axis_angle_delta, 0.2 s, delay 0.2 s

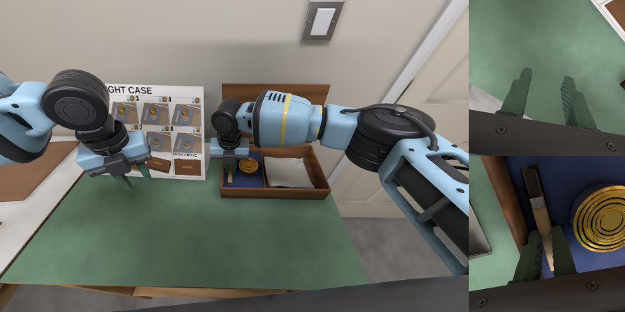R 546 -23 40, 1 0 -100, -10 -99 0, 13. L 439 205 150, 0 0 -100, 35 -94 -1, 35. Base. Camera 189 -7 483, 68 -6 -73, -8 -100 0

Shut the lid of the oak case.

right position: 0.0 0.0 0.0; gripper: 2.8
left position: 0.0 0.0 0.0
base: 0.0 0.0 0.0
